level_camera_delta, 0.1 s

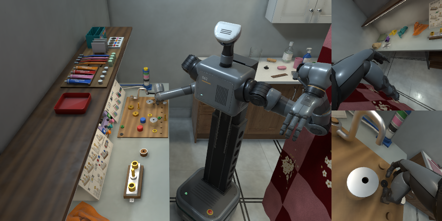R -65 1141 1647, 0 100 0, 0 0 100, 18, tips 17 23 107, 26 70 109, 6 44 75, -13 40 67. L 486 613 724, 0 100 0, 69 0 72, 96, tips 17 13 122, 29 -106 123, 6 -107 125, -18 -107 121. Base. Camera 1158, 0 60 80, 100 0 0

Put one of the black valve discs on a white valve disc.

R500503500500500500501t500500500i500500500m500500500r500500499 L500500500
